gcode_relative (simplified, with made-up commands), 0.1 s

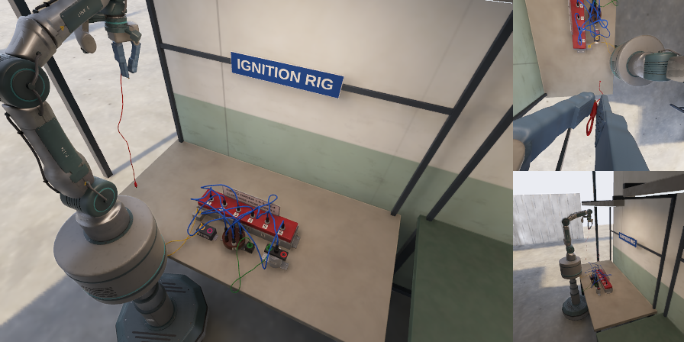R 343 -87 730, -9 8 -99, -78 62 12, 8. Base. Camera -520 -579 1179, 70 4 -71, 7 -100 2

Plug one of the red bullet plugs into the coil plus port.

G91 G1 X-0.2 Y0.0 Z0.9 A0.0 B0.0 C0.0 S0.4
